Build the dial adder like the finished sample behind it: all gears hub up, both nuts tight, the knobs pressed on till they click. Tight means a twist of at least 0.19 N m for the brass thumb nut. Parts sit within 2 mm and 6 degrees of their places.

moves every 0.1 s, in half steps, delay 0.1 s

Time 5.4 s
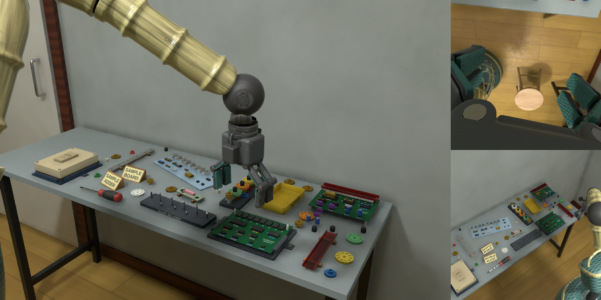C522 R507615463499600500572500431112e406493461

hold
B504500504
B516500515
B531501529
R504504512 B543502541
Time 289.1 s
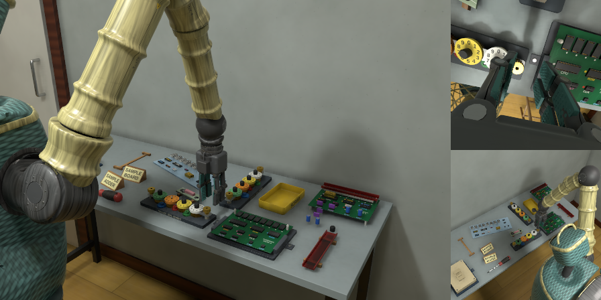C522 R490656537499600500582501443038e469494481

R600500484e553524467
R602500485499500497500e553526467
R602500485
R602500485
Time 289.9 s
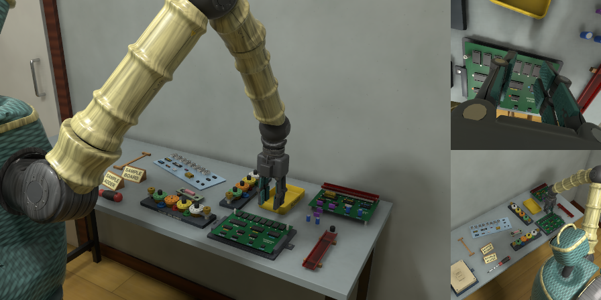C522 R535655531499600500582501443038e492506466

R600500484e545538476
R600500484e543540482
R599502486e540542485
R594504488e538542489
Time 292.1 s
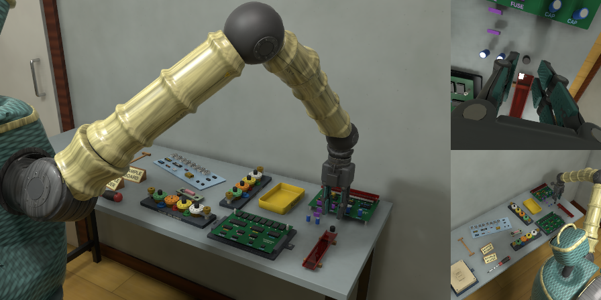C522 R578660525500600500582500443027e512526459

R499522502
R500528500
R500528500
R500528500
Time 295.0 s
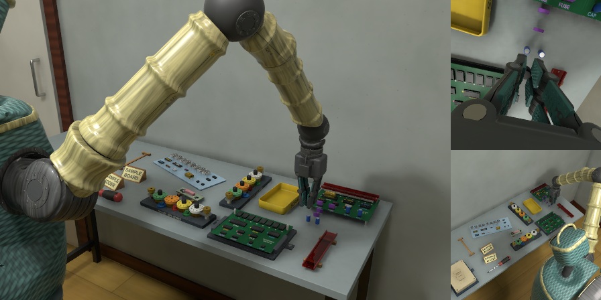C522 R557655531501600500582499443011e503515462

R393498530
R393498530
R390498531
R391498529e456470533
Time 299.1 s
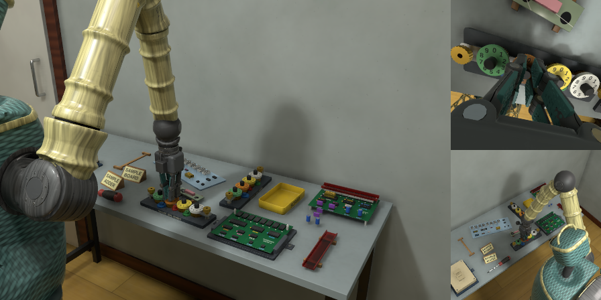C522 R454665558500600501582500443010e447496512

hold
hold
hold
hold
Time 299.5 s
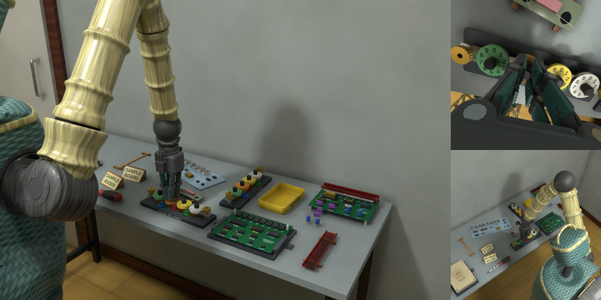C522 R454665558500600500582500443010e447496511

R500502500500500500510
R501502498500500500508
hold
hold
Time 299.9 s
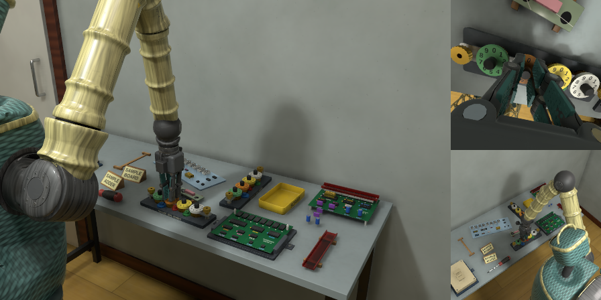C522 R454665558500600500582500443019e447496512

R497498501
R497488501
R500470500500500500540
R501454498500500500540
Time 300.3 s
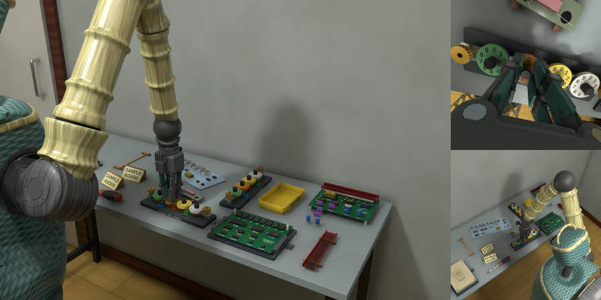C522 R454664558500600500582500443019e447496511

R498442499500500500540
R498432499500500500540
R499426497500500500540
R498428495500500500539
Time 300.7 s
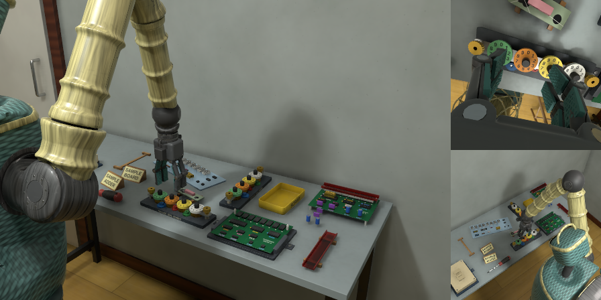C522 R454652557500600500582500443073e445489498

R495440492
R494460487
R494484483
R495498485
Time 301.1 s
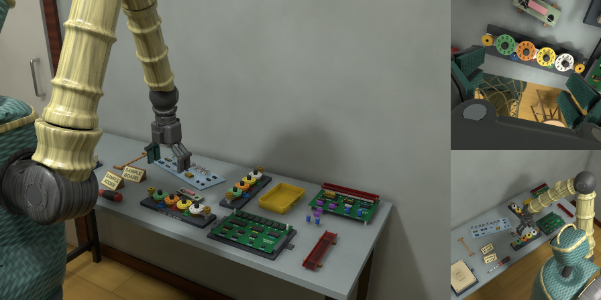C522 R453639555500600501582500443112e442484485

hold
hold
hold
hold
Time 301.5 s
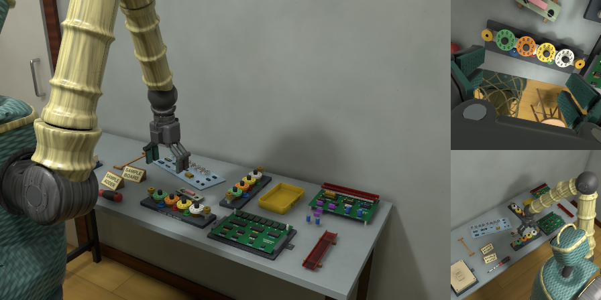C522 R452639554500600500582500443112e441483483

hold
R500500500
hold
hold
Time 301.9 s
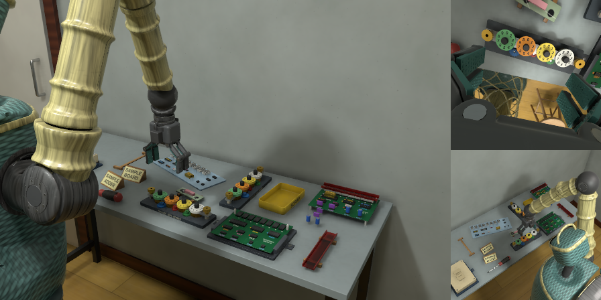C522 R452639554500600500582500443112e441483483

R500500500
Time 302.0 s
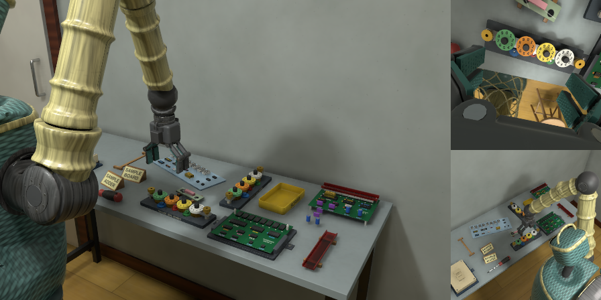C522 R453639554500600500582500443112e441484483

done
